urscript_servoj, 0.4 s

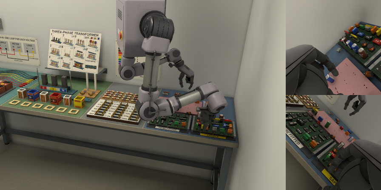R joints -12 5 120 44 -93 -68, 329 -173 110, 3 6 -100, 22 97 6, 26, tips 14 26 124, 22 67 125, 5 67 125, -11 40 66, -27 37 59. L joints -14 2 128 22 -82 -31, 371 215 157, 0 0 -100, -82 58 0, 21, tips 15 -21 124, 23 -71 126, 5 -43 74, -11 -40 66, -27 -38 60. Torso joints 608. Base. Camera -279 -1305 844, 21 88 -42, 97 -22 3
servoj([-0.2153, 0.0826, 2.0888, 0.7601, -1.6183, -1.1873]) # right
rq_move(186) # right
set_thumb([0.014, 0.026, 0.124]) # right
set_index([0.022, 0.067, 0.125]) # right
set_middle([0.005, 0.067, 0.125]) # right
set_ring([-0.011, 0.040, 0.066]) # right
set_little([-0.027, 0.037, 0.059]) # right
servoj([-0.2360, 0.0361, 2.2274, 0.3846, -1.4362, -0.5409]) # left
rq_move(200) # left
set_thumb([0.015, -0.021, 0.124]) # left
set_index([0.023, -0.071, 0.126]) # left
set_middle([0.005, -0.043, 0.074]) # left
set_ring([-0.011, -0.040, 0.066]) # left
set_little([-0.027, -0.038, 0.060]) # left
set_torso([0.608])
set_base([0.000, 0.000, 0.0000])

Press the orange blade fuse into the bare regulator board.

servoj([-0.2146, 0.0723, 2.0872, 0.7540, -1.6197, -1.1912]) # right
set_index([0.023, 0.068, 0.125]) # right
set_middle([0.005, 0.068, 0.125]) # right
servoj([-0.2350, 0.0481, 2.2276, 0.3906, -1.4365, -0.5343]) # left
rq_move(199) # left
set_ring([-0.012, -0.040, 0.065]) # left
set_base([0.011, -0.071, 0.0708])
